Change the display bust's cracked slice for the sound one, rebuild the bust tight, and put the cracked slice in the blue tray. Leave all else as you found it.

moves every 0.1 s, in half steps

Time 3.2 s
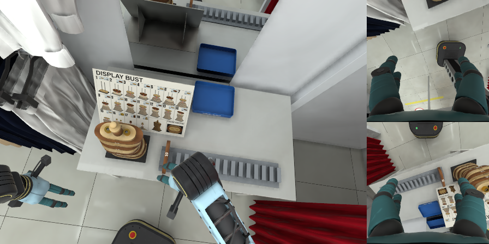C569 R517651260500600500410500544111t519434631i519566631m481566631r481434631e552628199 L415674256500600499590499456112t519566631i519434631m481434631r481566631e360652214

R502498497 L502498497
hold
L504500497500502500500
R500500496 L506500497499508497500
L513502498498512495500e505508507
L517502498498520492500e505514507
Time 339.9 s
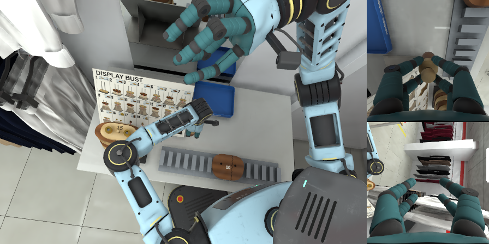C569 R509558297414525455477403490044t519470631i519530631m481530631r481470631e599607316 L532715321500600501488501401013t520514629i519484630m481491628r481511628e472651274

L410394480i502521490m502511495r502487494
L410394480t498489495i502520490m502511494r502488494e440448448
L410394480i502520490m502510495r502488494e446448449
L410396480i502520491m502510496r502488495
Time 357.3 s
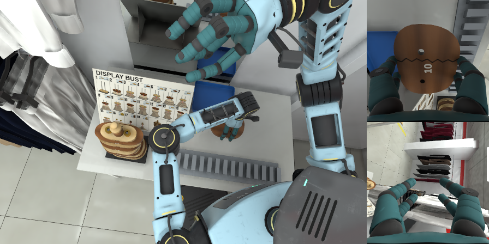C569 R510558298414525456477403490044t519470631i519530631m481530631r481470631e600607316 L571706324500600500486500401112t519562631i519434631m481435631r481563631e503651288

L482498492500494500500 B502499489
L480498491500494500500 B502499487
L475498491500492500500 B502499485
L472498489500492500500 B503499484
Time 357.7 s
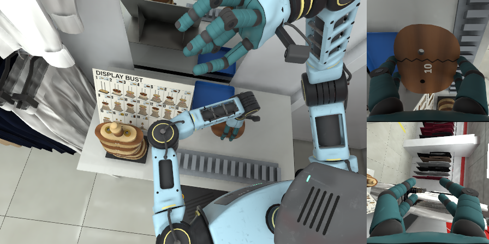C569 R513558302412525460476403491044t519470631i519530631m481530631r481470631e603607317 L571706324500600501485501401112t519562631i519434631m481435631r481563631e502650291

L468498487500490500500 B503499482
L466498488500490500500 B504499480
L465498485499490502500 B504499479
L462498486499490502500 B504499478
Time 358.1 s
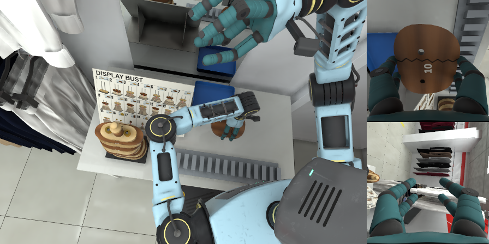C569 R517558307410525465476403492044t519470631i519530631m481530631r481470631e608607316 L572706324500600501485501401112t519562631i519434631m481435631r481563631e500651295

L460498485499488502500 B504499477
L459498484500488500500 B504499476
L457498483500488500500 B504499476
L456498485498486499500 B504498476
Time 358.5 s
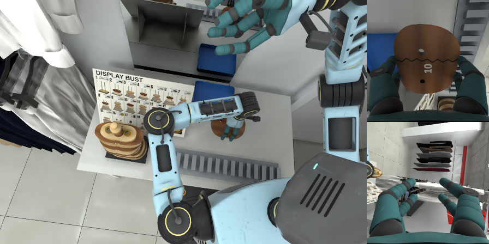C569 R523558312408525471475403494044t519470631i519530631m481530631r481470631e615607315 L572706324500600501484501401112t519562631i519434631m481435631r481563631e499651301

L456498485498486499500e459496491 B504498475
L456498485499486502500 B504498475
L459498484499488502500 B504499476
L459498484500488500500 B504499477
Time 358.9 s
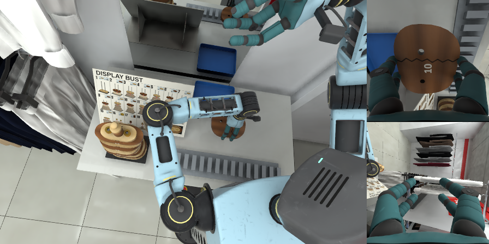C569 R530558318406525478475403496044t519470631i519530631m481530631r481470631e621607314 L572706324500600500485500401112t519562631i519434631m481435631r481563631e497651307

L459498484500488500500 B504499477
L460498485500488500500 B504499478
L462498486499490502500 B504499479
L466498488499490502500 B504499481
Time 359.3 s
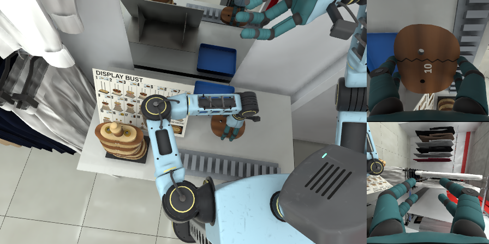C569 R535558322405525484475403497044t519470631i519530631m481530631r481470631e627607312 L572706324500600501485501401112t519562631i519434631m481435631r481563631e496651312

L468498487499490502500 B503499482
L470498488500490500500 B503499484
L473498487500492500500 B502499486
L476498489500494500500 B502499488
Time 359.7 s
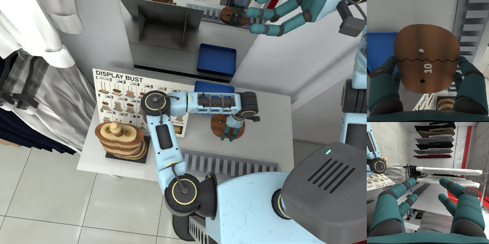C569 R540558325404525488475403499044t519470631i519530631m481530631r481470631e631607311 L571706324500600500486500401112t519562631i519434631m481435631r481563631e495651315

L482500492500494500500 B502499489
L485498494 B502500491
L489498496 B501500494
L491498495499498502500i500540505r500470504 B500500497
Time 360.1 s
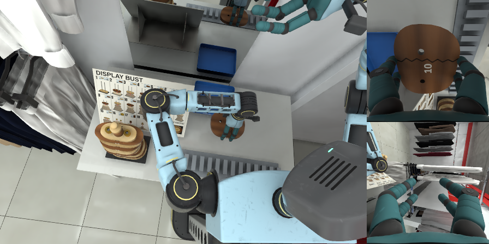C569 R542558326404525491475403499044t519470631i519530631m481530631r481470631e633607310 L571706324500600500485500401112t519562631i519434631m481435631r481563631e495651317

hold
hold
L499498497500500500500
hold
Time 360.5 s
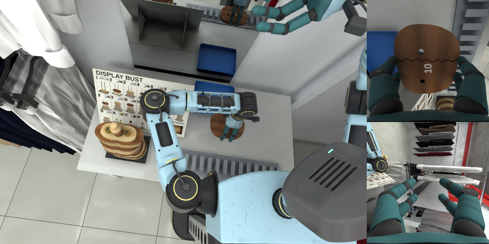C569 R542558326404525491475403499044t519470631i519530631m481530631r481470631e633607310 L571706324500600500486500401112t519562631i519434631m481435631r481563631e495651317

hold
L501498498
hold
hold
L497518539
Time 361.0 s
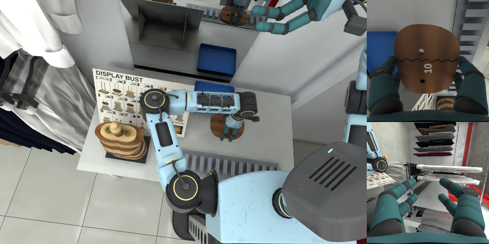C569 R542558326404525491475403499044t519470631i519530631m481530631r481470631e633607310 L571706324500600500486500401112t519562631i519434631m481435631r481563631e495651317

L491536582
L488552617
L485558629500500500500
L485558634
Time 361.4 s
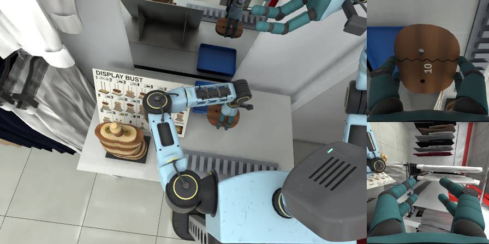C569 R542558326404525491475403499044t519470631i519530631m481530631r481470631e633607310 L569714342500600499486499401112t519562631i519434631m481435631r481563631e496654317

L485558634502500501500
L485558634e559516510
L485560629e571512512
L487574614
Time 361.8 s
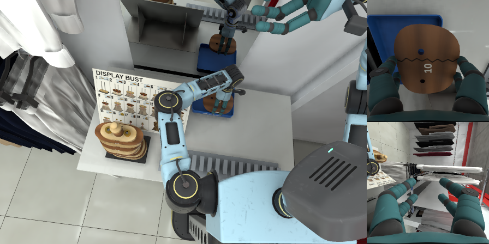C569 R542558326404525491475403499044t519470631i519530631m481530631r481470631e633607310 L567724363499600498486498401112t519562631i519435631m481435631r481563631e505656319

L488588592
L493594558
L496592528
L498574508503502502500
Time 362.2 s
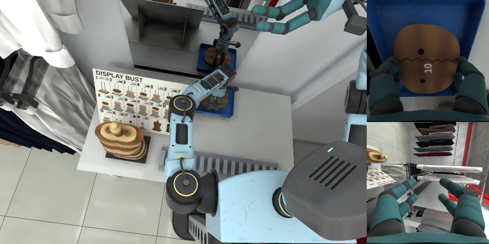C569 R542558326404525491475403499044t519470631i519530631m481530631r481470631e633607310 L566739373499600498486498401112t519562631i519435631m481435631r481563631e516662318

L498552499
L499528497
L499512497503500499500
Lr501471504
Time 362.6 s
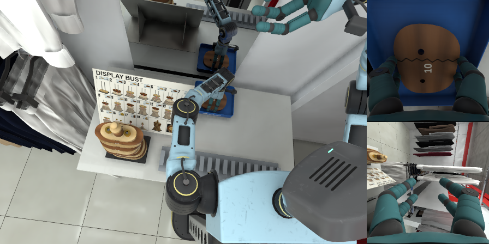C569 R542558326404525491475403499044t519470631i519530631m481530631r481470631e633607310 L566744373499600499485499401112t519562631i519434631m481435631r481563631e519665317

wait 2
Lt499481503i500530505m500527505r500479504
Lt500494502i500510503m500509503r500493502
L499502497t500501500i500499500m500499500r500501500
Lt500503500i500497499m500497499r500503500
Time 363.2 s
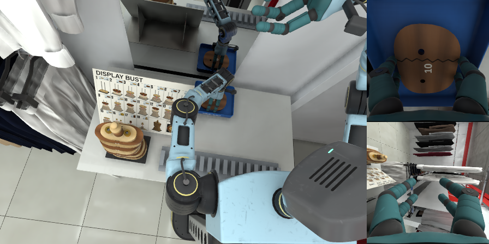C569 R542558326404525491475403499044t519470631i519530631m481530631r481470631e633607310 L566744373500600500485500401112t519564631i519434630m481434630r481565631e519665317

Lt500504499i500495498m500495498r500504499
Lt500509496i500491495m500491495r500509496
Li500493496m500493496r500507496
Lt500505497i500497498m500497498r500505497
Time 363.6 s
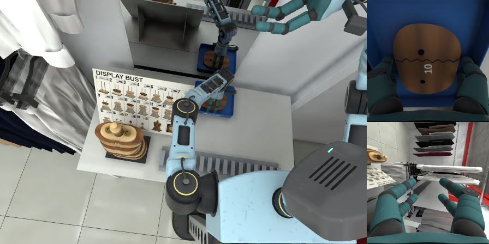C569 R542558326404525491475403499044t519470631i519530631m481530631r481470631e633607310 L565745373499600500485499401112t519572628i519426627m481426627r481572628e519665317

Lt500501499
hold
L501490498i500501501
L501454498
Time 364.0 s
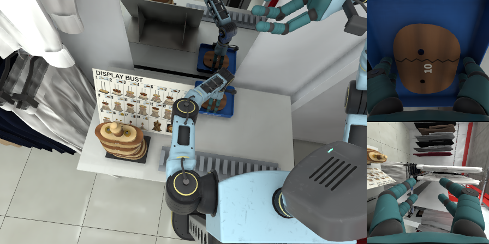C569 R542558326404525491475403499044t519470631i519530631m481530631r481470631e633607310 L566744373499600499485499401112t519573627i519426627m481426626r481574627e519665317

L500414496
L497382480e445446517
L495372460
L490378431
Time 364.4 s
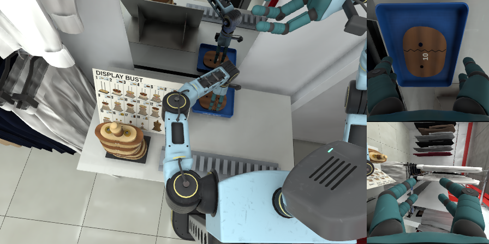C569 R542558326404525491475403499044t519470631i519530631m481530631r481470631e633607310 L565727370499600500485500401112t519573627i519426627m481426626r481574627e511658319

L490388407
L486396394
L486404394
L489430421
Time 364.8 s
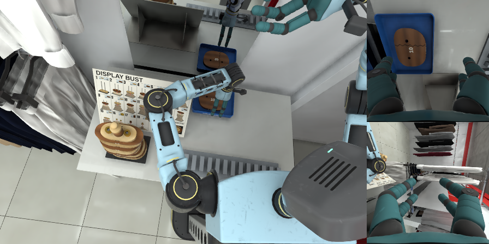C569 R542558326404525491475403499044t519470631i519530631m481530631r481470631e633607310 L563710354500600501485501401112t519573627i519427627m481426626r481574627e497652318

L494460453
hold
hold
hold
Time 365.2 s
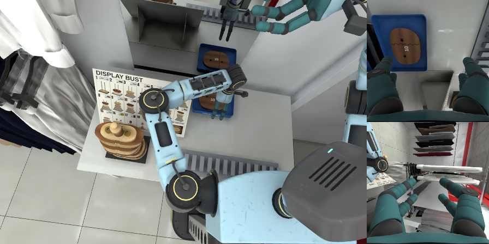C569 R542558326404525491475403499044t519470631i519530631m481530631r481470631e633607310 L563707351499600500485500401112t519573627i519427627m481426626r481574627e494650317

hold
hold
hold
hold
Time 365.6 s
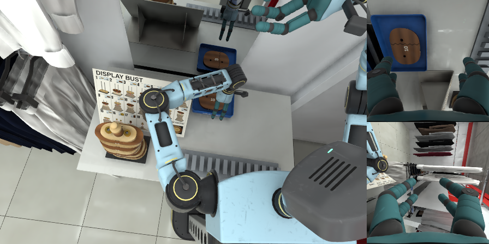C569 R542558326404525491475403499044t519470631i519530631m481530631r481470631e633607310 L563707351499600500485499401112t519573627i519427627m481426626r481574627e494650317

L502498497
hold
hold
L502498497
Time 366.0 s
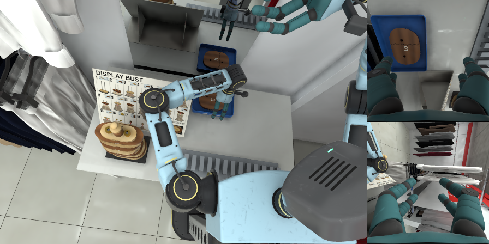C569 R542558326404525491475403499044t519470631i519530631m481530631r481470631e633607310 L563707350499600499485499401112t519573627i519427627m481426626r481574627e494650317

hold
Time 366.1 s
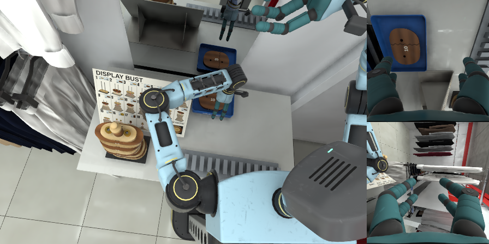C569 R542558326404525491475403499044t519470631i519530631m481530631r481470631e633607310 L563707350499600499485499401112t519573627i519427627m481426626r481574627e494650317

hold
hold
hold
hold
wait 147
done
